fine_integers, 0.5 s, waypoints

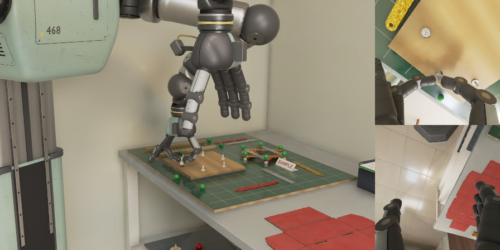R 513 -21 308, 0 0 -100, 0 100 0, 126, tips 0 -75 145, 23 74 147, 0 74 147, -23 74 147. L 120 405 38, 0 1 -100, 97 25 0, 7, tips 0 14 129, 23 -96 135, 0 -10 131, -23 -91 138. Base. Camera 948 -688 487, -58 78 -24, 81 59 0
51325,-2066,30758,-1,-31394,39,12610,0,-7531,14509,2303,7365,14673,0,7365,14673,-2303,7365,14673,12012,40476,3840,-19160,-24856,-114,669,0,1436,12921,2303,-9641,13462,0,-1003,13111,-2303,-9074,13826,0,0,0

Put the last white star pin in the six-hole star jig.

51342,-2116,30758,-2,-31403,22,12610,0,-7528,14510,2303,7360,14675,0,7360,14675,-2303,7360,14675,12029,40575,3654,-19134,-24823,-111,0,0,1145,12765,2303,-9725,13402,0,-663,12891,-2303,-9066,13834,3,-7,-1
